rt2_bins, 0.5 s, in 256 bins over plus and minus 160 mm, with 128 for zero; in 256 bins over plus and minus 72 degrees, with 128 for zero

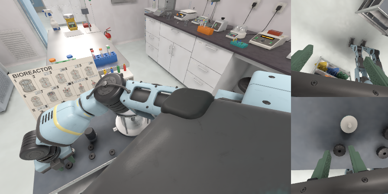R 502 46 32, 0 0 -100, -16 -99 0, 39. L 308 411 386, 0 0 -100, 0 -100 0, 110. Base. Head -49 45. Camera 132 -61 620, 46 -53 -71, -76 -65 0

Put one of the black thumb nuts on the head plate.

0 128 128 117 128 128 128 165 128 128 128 128 128 128 0 128 128 128 128 128
